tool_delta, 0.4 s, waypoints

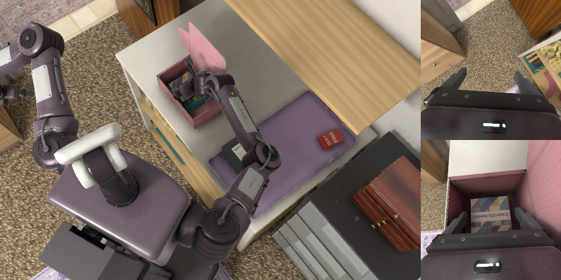R -98 1265 744, -37 79 49, 80 0 60, 110. L -728 1220 678, -6 90 42, 100 7 0, 110. Base. Camera 1312, 0 93 37, 100 0 0

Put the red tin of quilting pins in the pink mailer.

R498492423499500501500 L500500500500500500500 B500500500
